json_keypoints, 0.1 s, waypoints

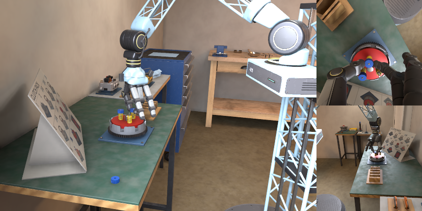R 680 -10 963, 0 -1 -100, -57 82 -1, 20, tips 0 -23 175, 30 99 175, 0 20 177, -30 108 170. Base. Camera 664 1191 1353, -7 -95 -30, -100 6 3
{"arm": {"points": [680.1, -9.5, 1082.6, 691.4, -26.6, 962.7, 668.9, 6.2, 962.5], "thumb": [0.0, -23.2, 175.0], "index": [30.3, 99.2, 174.9], "middle": [0.0, 19.8, 176.9], "ring": [-30.3, 108.1, 170.2]}, "base": [0.0, 0.0, 0.000]}

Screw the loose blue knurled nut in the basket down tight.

{"arm": {"points": [679.4, -9.8, 1082.7, 684.4, -22.1, 962.8, 675.2, 1.6, 962.7], "thumb": [0.0, -18.8, 173.6], "index": [30.3, 97.8, 175.4], "middle": [0.0, 12.2, 174.5], "ring": [-30.3, 106.7, 170.6]}}
